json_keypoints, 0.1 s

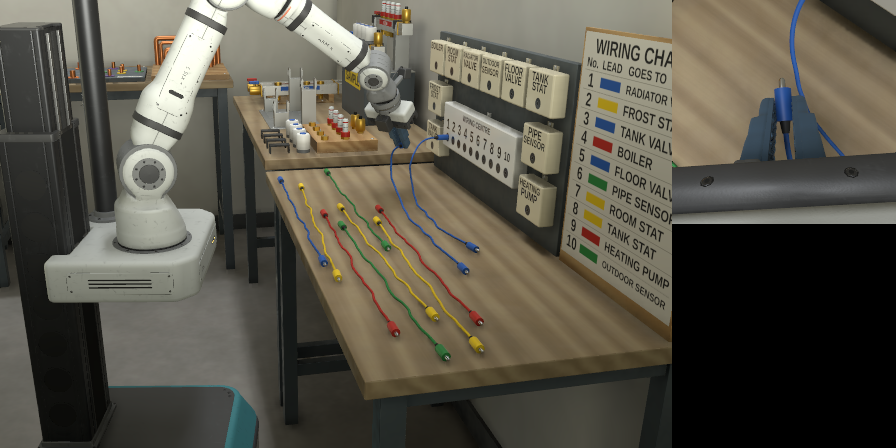R 617 255 126, 35 45 -82, 79 -61 0, 12. Base. Camera 418 -1463 526, 2 94 -33, 100 -2 0
{"arm": {"points": [575.1, 200.3, 224.4, 603.9, 264.7, 126.0, 629.6, 244.9, 125.9]}, "base": [0.0, 0.0, 0.000]}

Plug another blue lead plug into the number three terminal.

{"arm": {"points": [582.6, 202.3, 233.1, 626.3, 256.2, 134.7, 639.8, 241.4, 134.7]}, "base": [0.2, 0.0, 0.000]}
